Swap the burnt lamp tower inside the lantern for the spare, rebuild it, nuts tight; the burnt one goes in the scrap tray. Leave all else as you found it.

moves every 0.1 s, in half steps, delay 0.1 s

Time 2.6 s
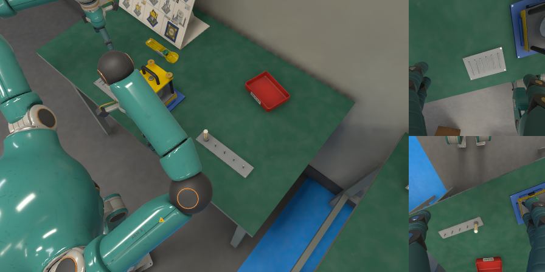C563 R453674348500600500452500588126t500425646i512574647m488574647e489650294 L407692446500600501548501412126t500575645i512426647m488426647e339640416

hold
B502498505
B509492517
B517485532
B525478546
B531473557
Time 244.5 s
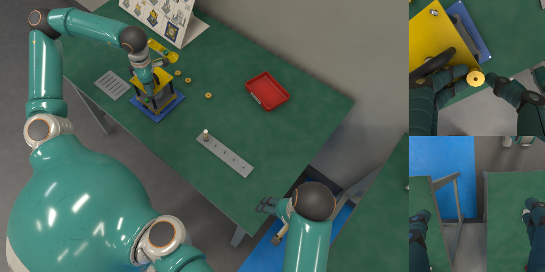C563 R546689283500600500424500565126t500425646i512574647m488574647e525658216 L449703398499600501527502404023t500521645i512480646m488480646e379652422

Lt500497501i500504501m500503501
hold
Lt500496500i500505500m500504500
Lt500500499i500505500m500505500
L500500498500492500500t500496498i500504498m500503499
L500500498500462500500t500490497i500508497m500506498
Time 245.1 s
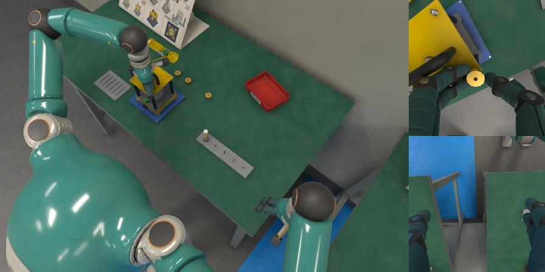C563 R546689283500600500424500565126t500425646i512574647m488574647e525658217 L449703398499600502533502406018t500518645i512484647m488483647e379652422

L500498498500430500500t500484494i500511495m500510496e497486493
L502498500500410500500i500512495m500511495
L502498502500398500500m500512495
L500498502500394500500e497486493
L500496502500394500500t500486494
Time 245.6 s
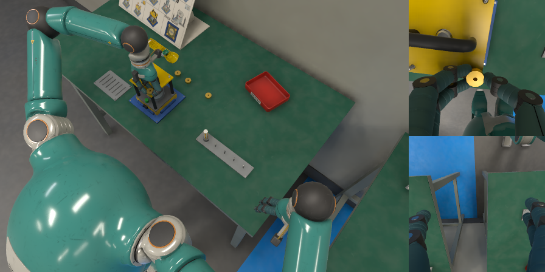C563 R546689283500600500424500565126t500425646i512574647m488574647e525658217 L449703398499600501590501457014t500516645i512485646m488484646e378649421

L500496502500396500500i500511496m500511496
L502500500500404500500e497486493
L502500500500438500500
hold
hold
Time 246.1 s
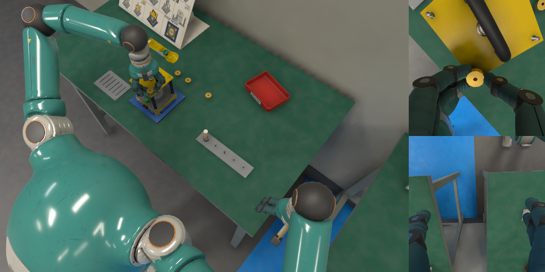C563 R546689283500600500424500565126t500425646i512574647m488574647e525658217 L449702399499600501598501522014t500516645i512485646m488484646e378646420

hold
L500498500
L500496500
L500494500
L498492500
L498490500
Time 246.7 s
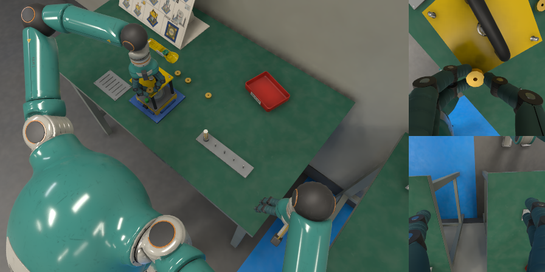C563 R546689283500600500424500565126t500425646i512574647m488574647e525658216 L449701398499600501598501522014t500516645i512485646m488484646e378646419

L500492500
L502494500
hold
hold
hold
L500482500
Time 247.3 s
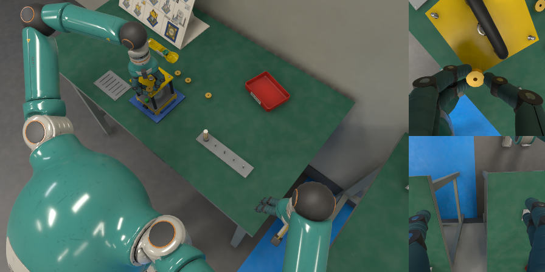C563 R546689283500600500424500565126t500425646i512574647m488574647e525658216 L449700398499600501598501522014t500516645i512485646m488484646e378645419

L500462502
L505438505
L515426510
L526440516
L537466526500496500500e534484491
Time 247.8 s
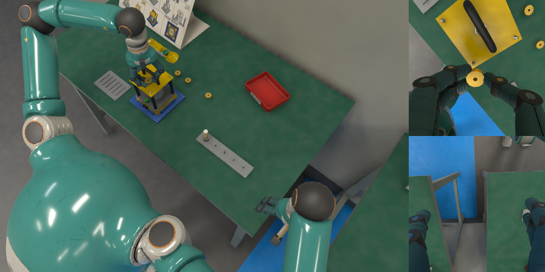C563 R546689283500600500424500565126t500425646i512574647m488574647e525658217 L452685401499600501598501522014t500516645i512485646m488484646e381641417

L553502538500488500500e541494496
L564532546500480500500
L568556548500478500500
L568570548500480500500
L568574548500484498500
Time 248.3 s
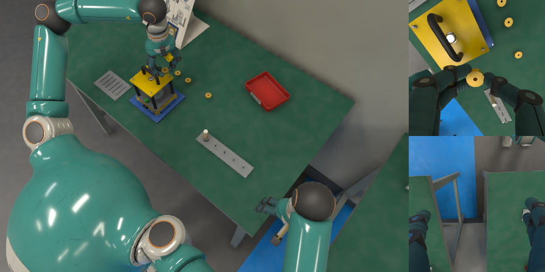C563 R546689283500600500424500565126t500425646i512574647m488574647e525658217 L469694413498600500593501537014t500516645i512485646m488484646e395644418

L568576548500484498500
L562578544502482498500
L555582538502482498500e553534500
L544584531502488498500
L533584525
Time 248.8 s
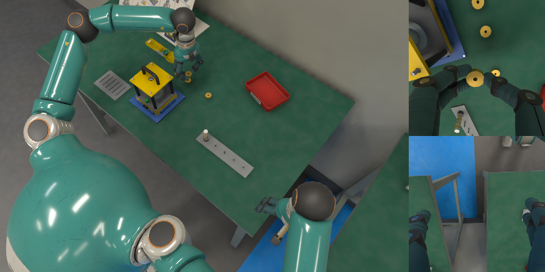C563 R546690283500600500424500565126t500425646i512574647m488574647e525659217 L484716424499600501587501550014t500516645i512485646m488484646e410654419

L522584517
L515580510500500500500
L507564505
L504546501
L500524500
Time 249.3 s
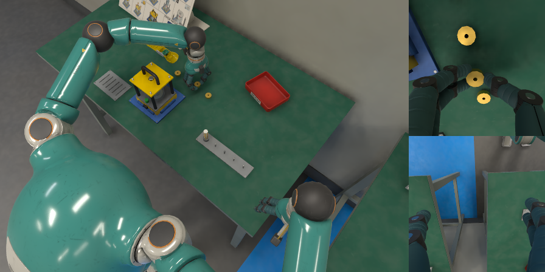C563 R546689283500600500424500565126t500425646i512574647m488574647e525659217 L488735427498600501586501550014t500516645i512485646m488484646e415664420

hold
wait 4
L500498500
hold
hold
hold
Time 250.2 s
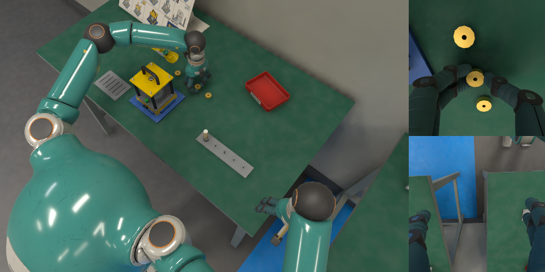C563 R546689283500600500424500565126t500425646i512574647m488574647e525659217 L488736427499600501586501550014t500516645i512485646m488484646e414665421

L500502500
L500506500
L500510500
L500510500
L500510500
L500500500
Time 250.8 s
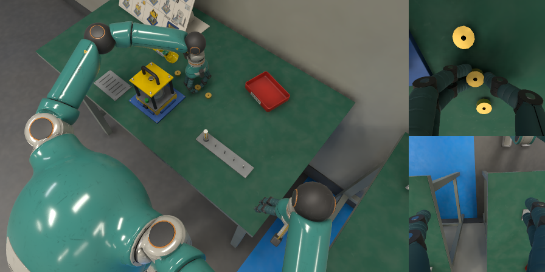C563 R546689283500600500424500565126t500425646i512574647m488574647e525659217 L487737427499600501586500550014t500516645i512485646m488484646e415665421

Lt500486495m500512496
hold
hold
hold
hold
L500500500500498500500t500492497i500506498m500507497
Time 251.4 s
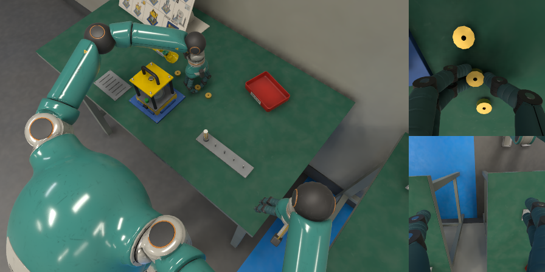C563 R546689283500600500424500565126t500425646i512574647m488574647e525659217 L488737427499600501586501550014t500516645i512485646m488484646e415665421

Lt500499500i500501500m500501500
Lt500501500i500499500m500499500
L500496500t500503500i500497500m500498500
L500484500t500504500i500496500m500497500
L500466500t500504500i500496500m500496500
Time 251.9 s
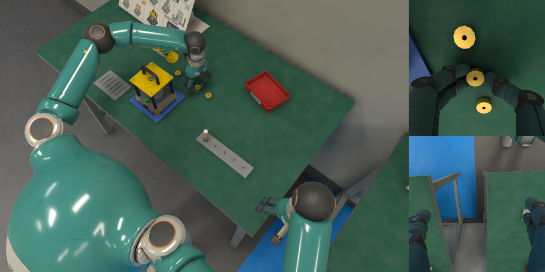C563 R546689283500600500424500565126t500425646i512574647m488574647e525659217 L488734427499600501586501551022t500520645i512481647m488481647e414665421

L500440500500502500500
L498420500i500498500
L492408497t500501500
L485406494i500499500
L475408492
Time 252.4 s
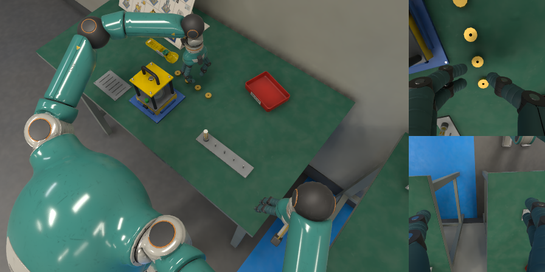C563 R546689283500600500424500565126t500425646i512574647m488574647e525659217 L485711426499600501586500550027t500523646i512479647m488478647e412656419

L463410490
L448418484500492500500e450456497
L432426480500484500500e437458499
L419442476500478502500e423468501
L409454474498474502500e413476501
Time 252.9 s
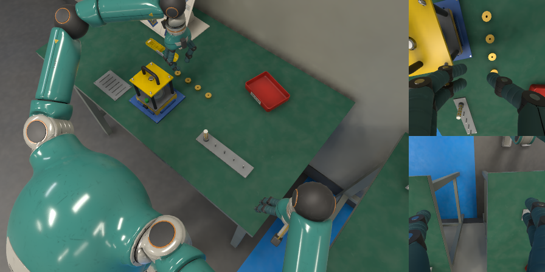C563 R546690283500600500424500565126t500425646i512574647m488574647e525659217 L470693421499600501580500559027t500523646i512478647m488478647e396645418

L401470473498474502500
L401484471500476500500
L423494476500482500500
L449498486498488502500
L477500495
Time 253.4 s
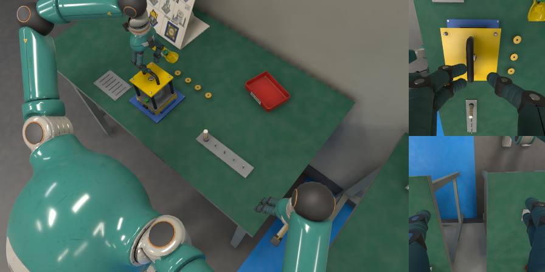C563 R546689283500600500424500565126t500425646i512574647m488574647e525659217 L448688415500600501568499574027t500523646i512478647m488478647e375644418

hold
hold
hold
L500516500t500495500i500506500m500505500
L500530500
L500536500t500495500m500505500
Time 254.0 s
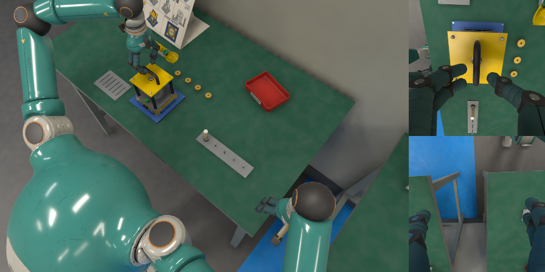C563 R546689283500600500424500565126t500425646i512574647m488574647e525659217 L447690415499600500567500574023t500521646i512480647m488480647e374645418

L500534500t500495500i500506500m500506500
L500520500t500495500i500506500m500505500
Lt500495500i500506500m500506500
L500502500t500495500i500506500m500506500
Lt500499500i500501500m500506500
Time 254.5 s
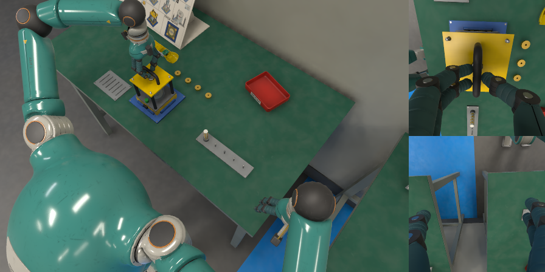C563 R546689283500600500424500565126t500425646i512574647m488574647e525659217 L447696415499600500567500574009t500514646i512487647m488487647e373647419

Lt500495498i500505498m500503498
Lt500488494i500510495m500508496
Lt500481490i500515493m500513493
Lt500480490i500516493m500514493
Lt500481491
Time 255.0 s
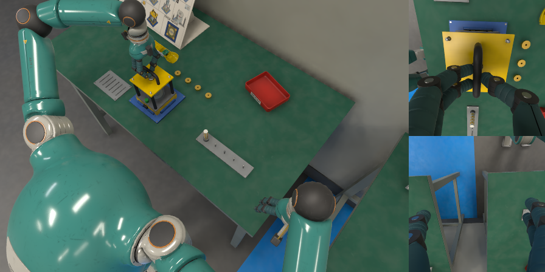C563 R546689283500600500424500565126t500425646i512574647m488574647e525659217 L447696415499600500567500574006t500512645i512489647m488489646e373647419

Lm500514494
L500498500
L500494500
L500488500
L500478500e501486494
L500464500
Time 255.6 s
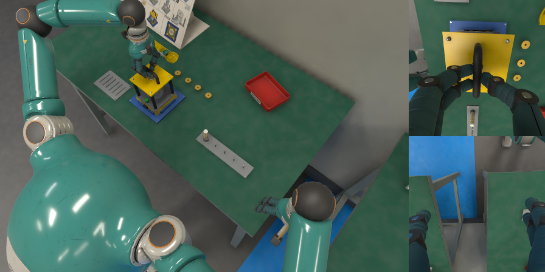C563 R546689283500600500424500565126t500425646i512574647m488574647e525659217 L447694415499600500567500574006t500512645i512489647m488489646e373645419

L497454506
L494450515
L485462536
L473484559
L464504580
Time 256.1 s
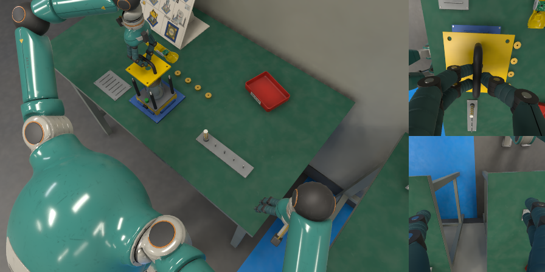C563 R546690283500600500424500565126t500425646i512574647m488574647e525658217 L444684422499600500567500574006t500512645i512489647m488489646e372644418

L460514593
L457522597502500500500e475516502
L459526597
L463536589
L466552578
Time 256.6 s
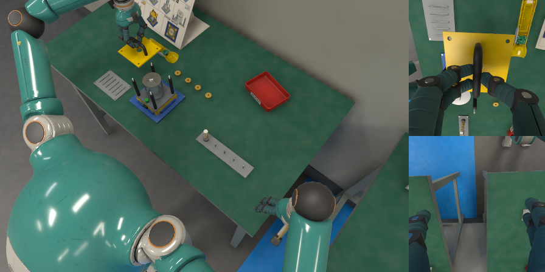C563 R546689283500600500424500565126t500425646i512574647m488574647e525659217 L433690448499600500567501574006t500512645i512489647m488489646e366650419

L473564563
L479572547
L487578530502500498500
L493580519
L497578510
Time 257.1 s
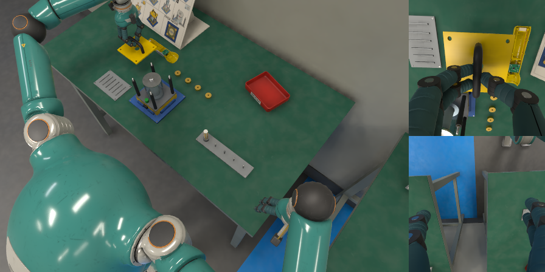C563 R546689283500600500424500565126t500425646i512574647m488574647e525659217 L427711459499600500568500574006t500512645i512489647m488489646e363657422

L500576502500498500500e495514503
L500566498
L500550500
L500530500
L500512500
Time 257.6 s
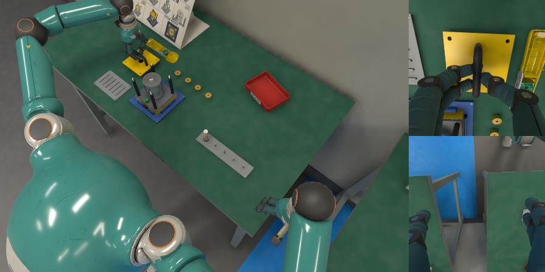C563 R546689283500600500424500565126t500425646i512574647m488574647e525659217 L427726460499600500567501574006t500512645i512489647m488489646e362661423

hold
hold
L500500500
L500504500
L500508500
L500508500
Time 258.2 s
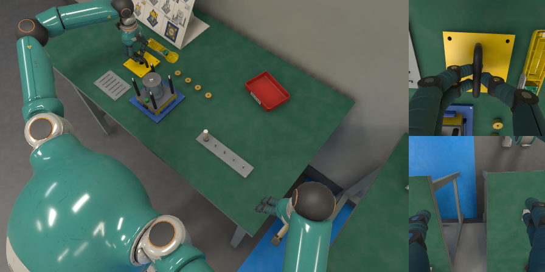C563 R546689283500600500424500565126t500425646i512574647m488574647e525659217 L427727460499600500567500574006t500512645i512489647m488489646e362661423

L500510500
L500510500
L500498500
hold
hold
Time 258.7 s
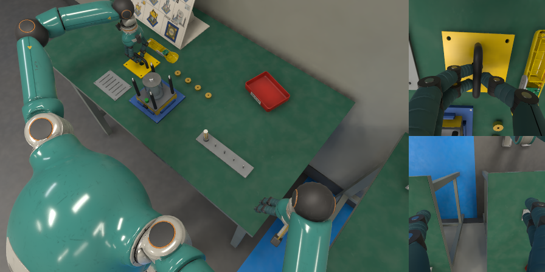C563 R546690283500600500424500565126t500425646i512574647m488574647e525659217 L427728460499600500567500574006t500512645i512489647m488489646e362662423

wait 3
Lt500489495i500510496m500509496
Lt500498499i500502499m500502499
Lt500501500i500499500m500499500
L500494500t500502500i500497500m500497500
L500476500t500503500i500496500m500496500
L500452498t500506500i500493500m500494500
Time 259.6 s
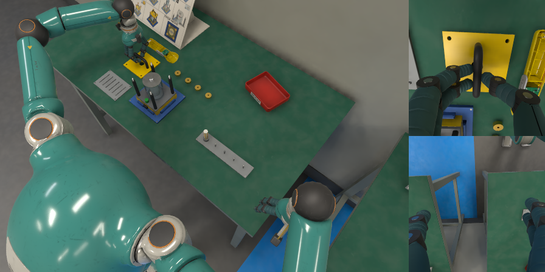C563 R546689283500600500424500565126t500425646i512574647m488574647e525659217 L427727460499600500567500574011t500515645i512487647m488487647e362661423

L501432492t500514500i500485500m500486500
L506420485t500521500i500479500m500479500
L515420470t500526500i500474500m500474500
L521428451t500524500i500476499m500475500
L528444431e507476493
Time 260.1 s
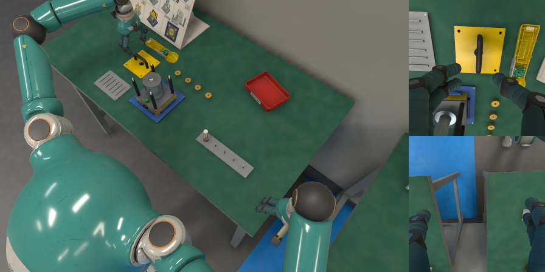C563 R546689283500600500424500565126t500425646i512574647m488574647e525659217 L430706453499600501567500574066t500543646i512459647m488459647e363656421

L537460416e511476494
L540476409i500496500e517480496
L542484405e523480497
L543486403
L542486407498502502500
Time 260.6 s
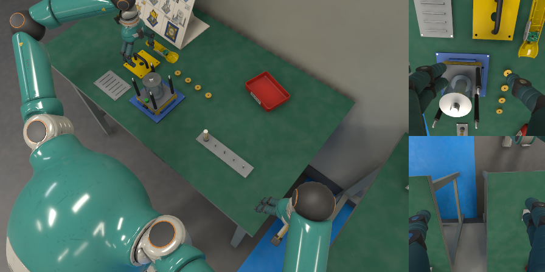C563 R546689283500600500424500565126t500425646i512574647m488574647e525659217 L440699431500600501567499574083t500551646i512450647m488451647e367650420

L534492422
L525498443
L515510466
L506518485
L501514496
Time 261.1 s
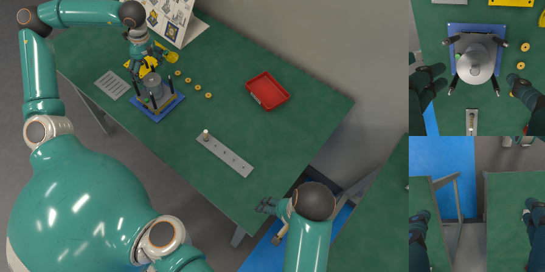C563 R546689283500600500424500565126t500425646i512574647m488574647e525659217 L447700415499600501567500574083t500551646i512450647m488450647e373648420

L500504500
hold
hold
L500512500t500493500i500505500m500505500
L500524500
L500536502i500505500m500505500
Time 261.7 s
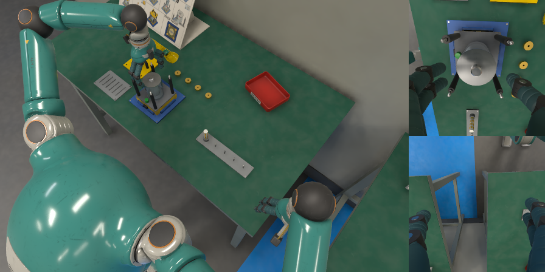C563 R546689283500600500424500565126t500425646i512574647m488574647e525659217 L447702415499600501567500574079t500548646i512452647m488452647e373649421

L500542502t500499500i500505500m500505500e498506502
L500538500i500505500m500505500
L500528500t500505500i500505500m500505500
L500516500i500505500m500505500
Li500505500m500505500
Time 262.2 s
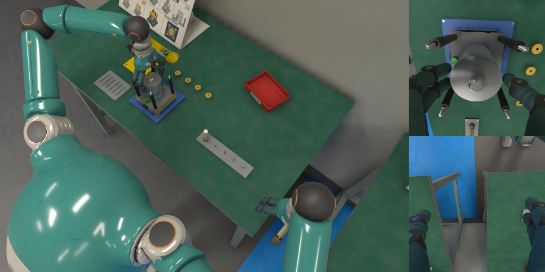C563 R546689283500600500424500565126t500425646i512574647m488574647e525659217 L447711415499600500568500574071t500547646i512459647m488459647e373651421

Li500505500m500505500
Li500505500m500505500
Li500505500m500505500
Li500505500m500501500
Li500505500m500499500
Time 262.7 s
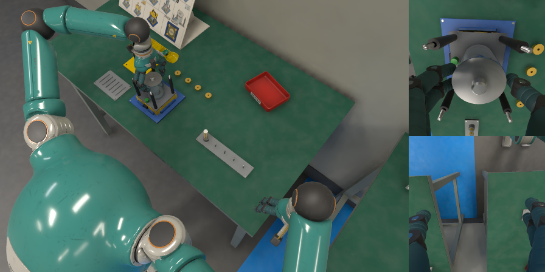C563 R546689283500600500424500565126t500425646i512574647m488574647e525659217 L447711415499600500568500574067t500549646i512465647m488465647e373651421

Lt500496500i500502500m500502500
Lt500490500i500506499m500507499
Lt500483499i500511498m500512498
Lt500482498i500514497m500514497
hold
Lt500481497i500516497m500516497
hold
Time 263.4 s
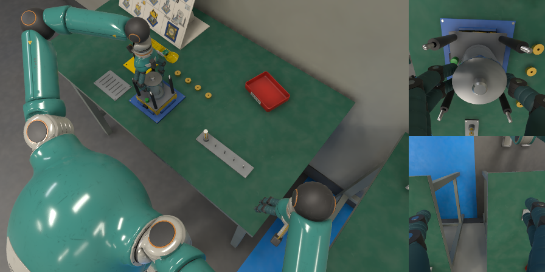C563 R546689283500600500424500565126t500425646i512574647m488574647e525659217 L447711415499600500568500574060t500544645i512467647m488467646e373651421

hold
L500486500
L500472500
L502450500
L500432500
L500424500
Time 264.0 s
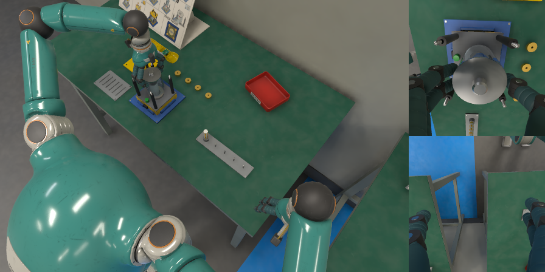C563 R546689283500600500424500565126t500425646i512574647m488574647e525659217 L448699415499600501567500574060t500544645i512467647m488467646e373648420

L500422500
L502418498e510468485
L505416495
L512426488
L519446481500502500500
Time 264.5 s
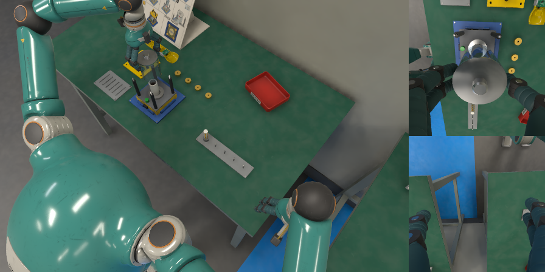C563 R546689283500600500424500565126t500425646i512574647m488574647e525659217 L449679414499600500567500574060t500544645i512467647m488467646e377641417

L524468477500514500500
L526490477500526500500
L526508476500534500500
L528520474500536500500
L533532470500536500500
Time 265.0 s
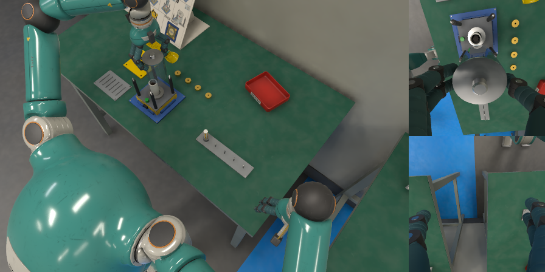C563 R546689283500600500424500565126t500425646i512574647m488574647e525659217 L456677407499600501583501556060t500544645i512467647m488467646e385639416

L537540467500536500500e532504501
L539548465500536500500
L539550465500536498500
L535550469500536498500
L528548474500536500500
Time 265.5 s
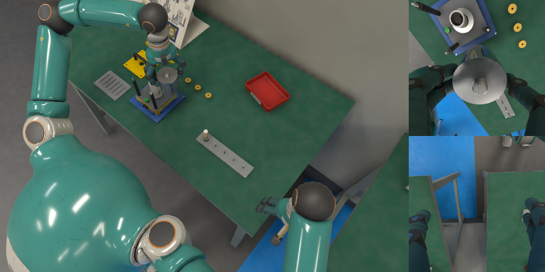C563 R546689283500600500424500565126t500425646i512574647m488574647e525659217 L466690398499600501597501524060t500544645i512467647m488467646e395642417

L524544477500532500500
L521546481500528500500
L519558483500518500500
L519570483e523522505
L516576486e517522507
